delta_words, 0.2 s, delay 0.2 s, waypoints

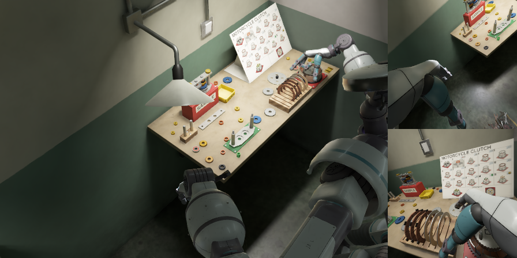R 501 1331 1614, -48 73 -49, -72 0 70, 86, tips 21 -14 152, 22 130 153, 9 54 93. L -59 1194 727, 15 97 -20, 57 -25 -78, 119, tips 22 14 152, 30 -130 154, 6 -130 154. Base. Camera 1428, -5 73 68, 100 6 0

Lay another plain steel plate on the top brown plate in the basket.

R left 2 down 5 near 4 tipaway 0 open 1t500500500i500499500m500500499 L right 0 tipright 1 B500500500
